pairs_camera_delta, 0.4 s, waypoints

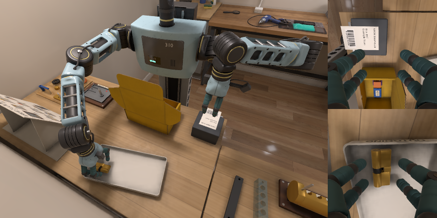R -261 228 629, 2 67 74, 24 -73 64, 46, tips 19 -31 131, 19 31 131, -19 31 131, -19 -31 131. L 178 -13 572, 3 66 75, -44 68 -59, 51, tips 19 34 131, 19 -34 131, -19 -34 131, -19 34 131. Base. Camera 647, -3 -67 -74

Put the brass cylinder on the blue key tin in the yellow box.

R: position x=+1 y=+10 z=+10 rotation rx=-0.4 ry=-1.2 rz=-1.6 grip=+1 thumb thumb_x=+0 thumb_y=-1 thumb_z=+1 index index_x=+0 index_y=+1 index_z=+0 middle middle_x=+0 middle_y=+0 middle_z=+0 ring ring_x=+0 ring_y=+0 ring_z=+0 | L: position x=+0 y=+0 z=+0 rotation rx=-0.1 ry=+0.0 rz=+0.0 grip=+1 thumb thumb_x=+0 thumb_y=+0 thumb_z=+0 index index_x=+0 index_y=+0 index_z=+0 middle middle_x=+0 middle_y=+0 middle_z=+0 ring ring_x=+0 ring_y=+0 ring_z=+0 | base forward=+0 left=+0 turn_left=+0.0
